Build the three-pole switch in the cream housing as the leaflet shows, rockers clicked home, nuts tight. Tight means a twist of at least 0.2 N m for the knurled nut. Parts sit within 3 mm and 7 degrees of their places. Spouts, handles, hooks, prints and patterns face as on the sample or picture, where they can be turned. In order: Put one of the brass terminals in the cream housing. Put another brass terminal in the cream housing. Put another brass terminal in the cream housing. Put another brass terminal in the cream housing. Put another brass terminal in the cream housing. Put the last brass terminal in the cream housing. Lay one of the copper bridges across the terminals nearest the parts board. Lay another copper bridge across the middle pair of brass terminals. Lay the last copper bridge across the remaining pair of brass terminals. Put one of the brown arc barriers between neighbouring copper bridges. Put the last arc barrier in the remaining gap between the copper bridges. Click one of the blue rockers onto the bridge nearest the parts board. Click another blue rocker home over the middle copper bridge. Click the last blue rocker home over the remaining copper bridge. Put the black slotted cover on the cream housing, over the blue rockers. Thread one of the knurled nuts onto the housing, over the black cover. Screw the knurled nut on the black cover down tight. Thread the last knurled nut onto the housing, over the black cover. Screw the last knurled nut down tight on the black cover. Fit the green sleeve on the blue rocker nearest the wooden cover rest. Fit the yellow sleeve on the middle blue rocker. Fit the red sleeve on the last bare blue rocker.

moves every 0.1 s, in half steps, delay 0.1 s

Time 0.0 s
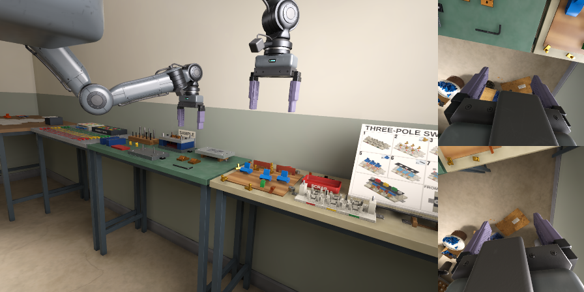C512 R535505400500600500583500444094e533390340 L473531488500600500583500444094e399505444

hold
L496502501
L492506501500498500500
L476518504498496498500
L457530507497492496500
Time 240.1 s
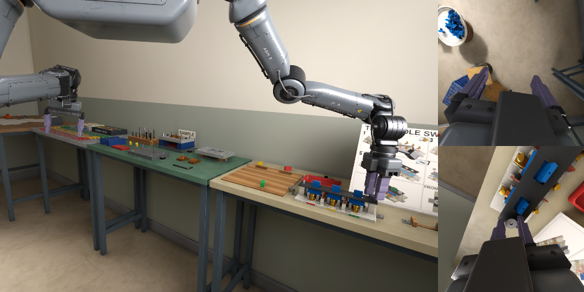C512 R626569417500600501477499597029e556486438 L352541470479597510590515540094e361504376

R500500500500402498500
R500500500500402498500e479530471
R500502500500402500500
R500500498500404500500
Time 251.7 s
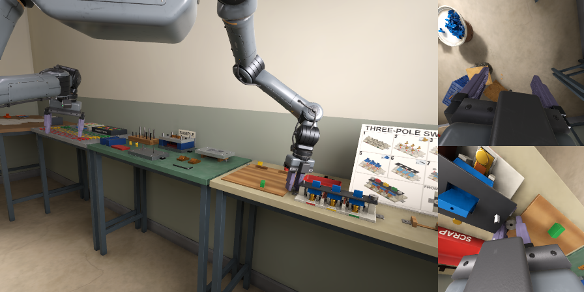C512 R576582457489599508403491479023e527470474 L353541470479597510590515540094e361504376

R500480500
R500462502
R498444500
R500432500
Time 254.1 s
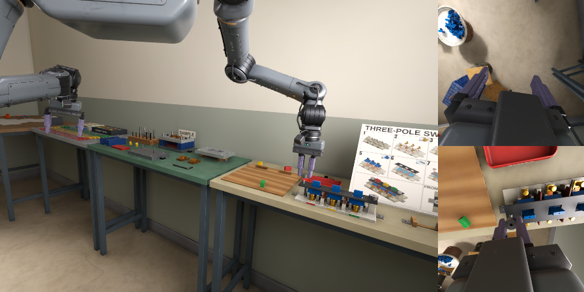C512 R582564446500600500585500448023e520469476 L353541470479597510590515540094e361504376

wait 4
R500502500
R500506500502500500500
R500510500
R500512498
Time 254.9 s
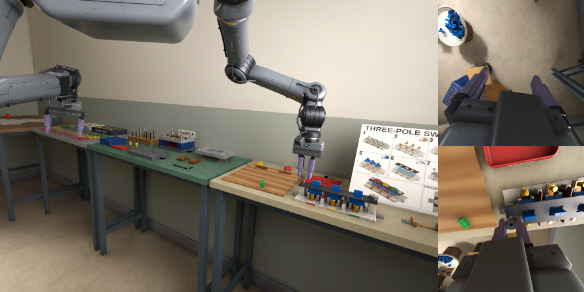C512 R582565446500600501585500448023e520470476 L353541470479597510590515540094e361504376

R502508500
R504502501
R501500504
R496500503
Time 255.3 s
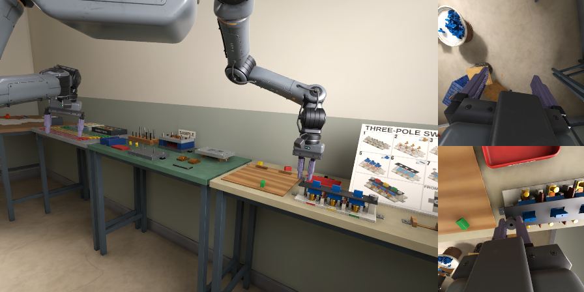C512 R582567446500600501585500448023e520471475 L353541470479597510590515540094e361504376

R496500499
R497500494
R502502498
R505502503
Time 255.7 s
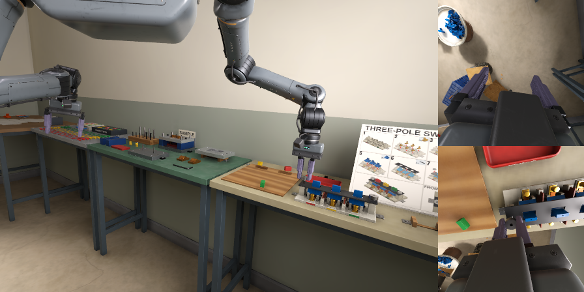C512 R581567446501600501585500448023e519471475 L353541470479597510590515540094e361504376

R503504504
R498504498
hold
hold
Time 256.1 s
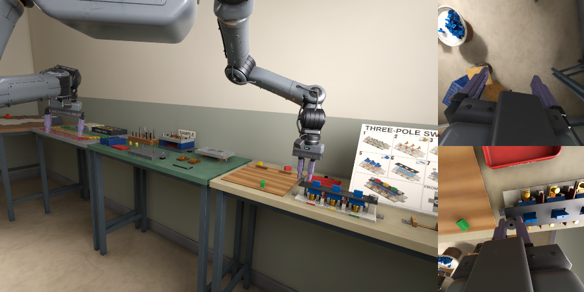C512 R582567447501600501585500448023e520471475 L353541470479597510590515540094e361504376

R499504496
R500506498
R500508498
R500506498500504500500
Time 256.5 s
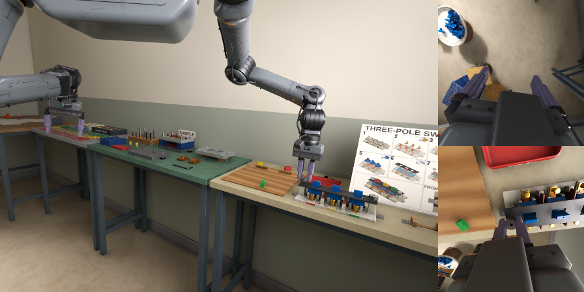C512 R582568447501600501585500448023e520471475 L353541470479597510590515540094e361504376

R497504496500528500500
R497500496498556500500e512476512
R497500496498580500500
R498500498500596500500
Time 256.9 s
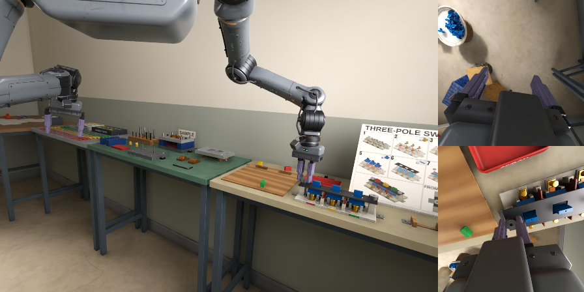C512 R582569447501600501572500431023e521469476 L353541470479597510590515540094e361504376

R498500498500602500500e529460514
R498500498500602500500
R498500498500602500500
R498500498500602502500e538456508
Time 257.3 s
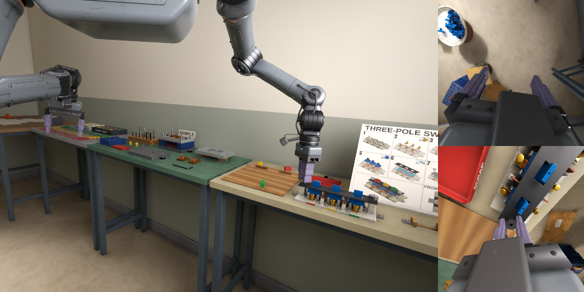C512 R582569447502600500504500400023e526461479 L353541470479597510590515540094e361504376

R498500498500602502500e529470503
R498500498500602500500e512488500
R498500498500602500500e506496499
R498500500500602502500e506498499
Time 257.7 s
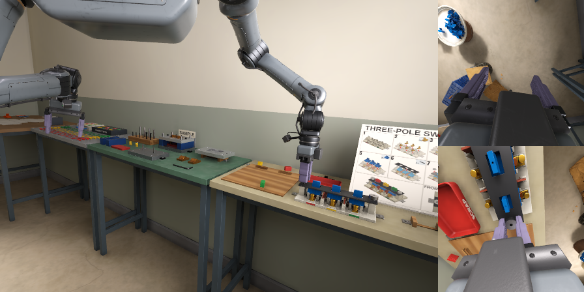C512 R582569446501600499432500426023e531455480 L353541470479597510590515540094e361504376

R498500500500602500500e506496499
R498500500500600500500e506498499
R500500500500600500500e504504497
R500500500500602500500e506498499
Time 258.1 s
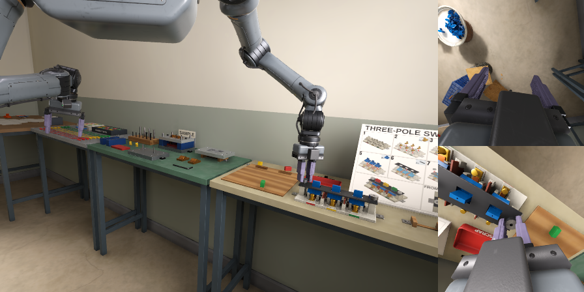C512 R582569446500600499400500495023e533454480 L353541470479597510590515540094e361504376

R500500500500602500500e510494498
R500500500500602500500e504502497
R500500500500602500500e500506498
R500500498500602500500e506496499
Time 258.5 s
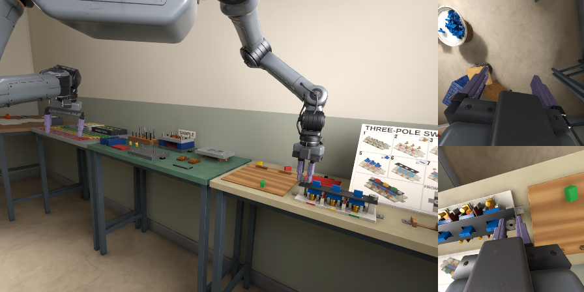C512 R582569446499600499426500568023e533454480 L353541470479597510590515540094e361504376

R500500498500602500500e506496499
R500500498500602500500e502500500
R502500498500602500500e502500500
R502500498500602500500e502500500
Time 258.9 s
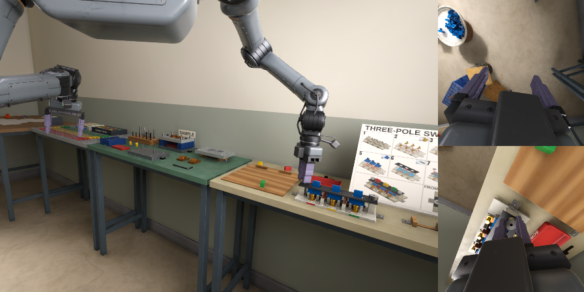C512 R582569447499600500496500600023e534454480 L353541470479597510590515540094e361504376

R502500498500600500500e498502500
R500500498500600500500e502496500
R500500498500602500500e502492502
R499500496500602500500e498500500
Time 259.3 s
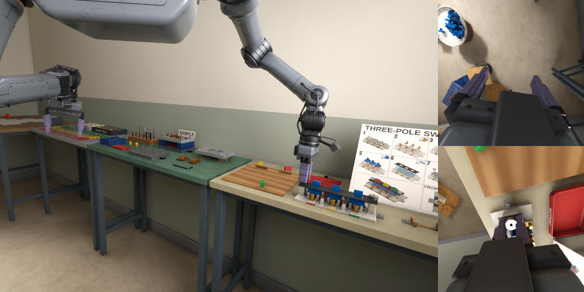C512 R582569447499600501567500574023e534453480 L353541470479597510590515540094e361504376

R499500496500602500500e506490501
R499500496500600500500
R499500496500588500500
R499500496500568500500
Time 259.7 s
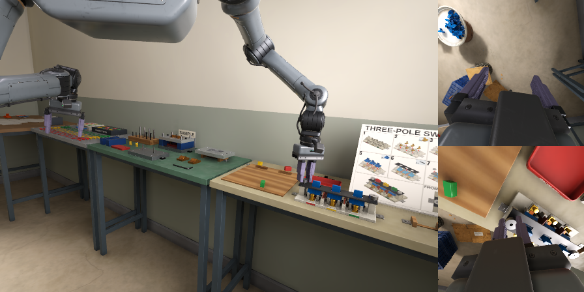C512 R582569447500600502600500505023e537450480 L353541470479597510590515540094e361504376

R499500496498538500500
hold
R499500496500502500500
hold
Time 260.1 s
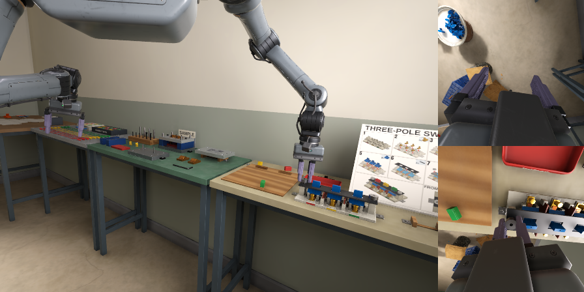C512 R582569447501600501596500473023e541446479 L353541470479597510590515540094e361504376

hold
R497500496498500500510
R497500496498500500506
hold
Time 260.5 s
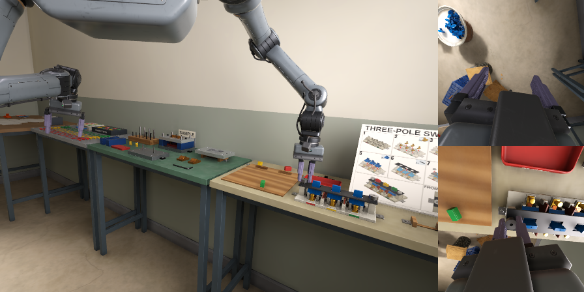C512 R582569447501600501596500472023e541446479 L353541470479597510590515540094e361504376

R499500496500498500500
R500500500500494500500
R500500502500472500500
R500500502500444500500
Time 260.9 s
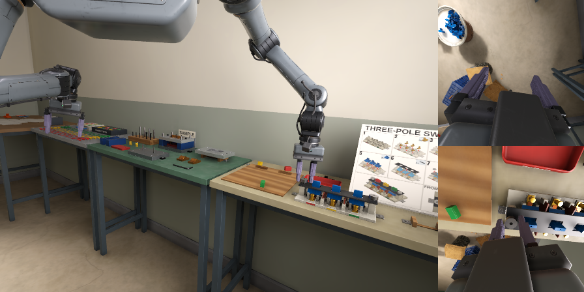C512 R582569446501600501597500477033e541446479 L353541470479597510590515540094e361504376

R502500502500420498500
R505500503500406498500e460542502
R500500502500402500500
R498500500500402500500
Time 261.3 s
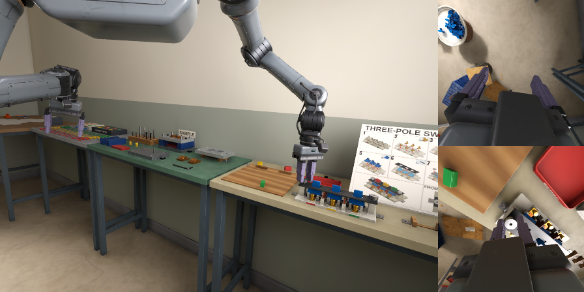C512 R582569446500600501592499538029e534453480 L353541470479597510590515540094e361504376

R500500502500400498500
R500502502500400498500
R500502500500402500500
R502500500500402500500
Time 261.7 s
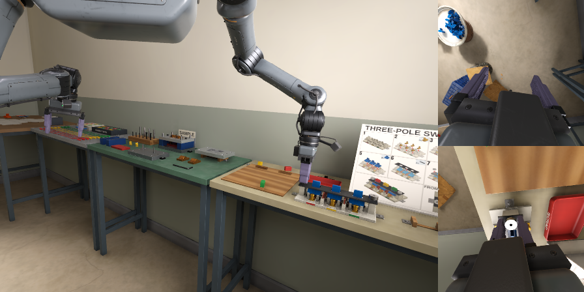C512 R582569447501600501539499592029e526462479 L353541470479597510590515540094e361504376

R502500502500400498500
R500500502500400498500
R500500500500402500500
R500500498500402500500
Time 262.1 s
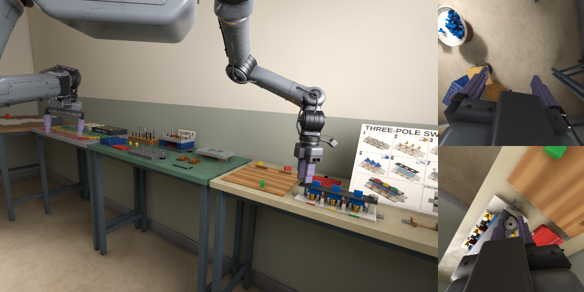C512 R582569447501600501464500593029e521470476 L352541470479597510590515540094e361504376

R500500498500400498500
R498502500500400498500e488518490
R500500500500402500500e504498501
R502498502500402500500e504496501
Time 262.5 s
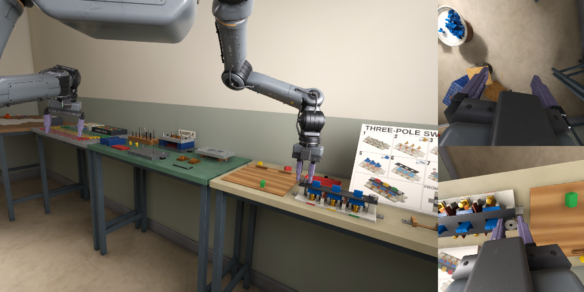C512 R582569447501600501409500542029e517476472 L352541469479597510590515540094e361504376

R502500500500400500500e502500500
R500502498500400500500e502500502
R500500500500402498500e498502498
R500498502500402498500e498498500
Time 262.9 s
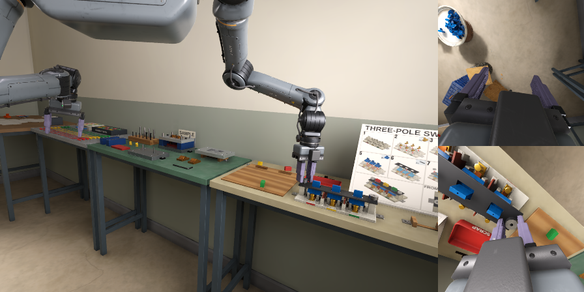C512 R582569447500600501405501468029e518476472 L353541469479597510590515540094e361504376

R500500500500400500500e500500500
R500500500500400500500e500502500
R500500498500400498500e500498502
R500500500500400498500e498502498
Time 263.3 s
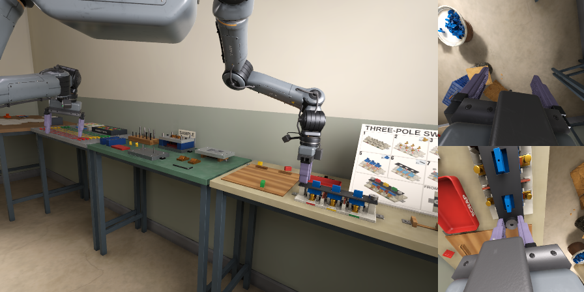C512 R582569447501600501454501411029e517476472 L353541469479597510590515540094e361504376

R500500500498402498500e500500500
R500500500498404500500e500502498
R500500500500416500500e502498502
R500500500500432500471
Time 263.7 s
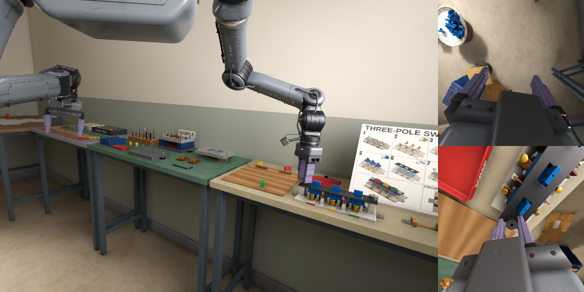C512 R582569447500600501527501404029e517476472 L353541470479597510590515540094e361504376

R500500500500462500500
hold
hold
hold
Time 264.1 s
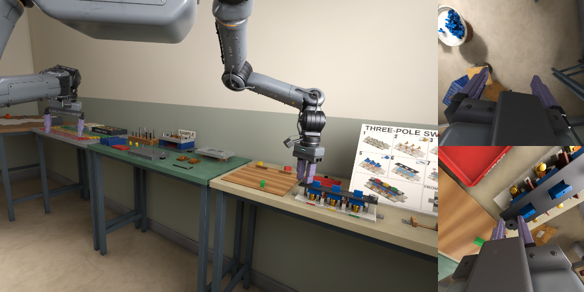C512 R582569447500600501549501413024e517477472 L353541470479597510590515540094e361504376

hold
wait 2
R500500502500528500500e506486509
R500500502500558500500
R500500502500580500500
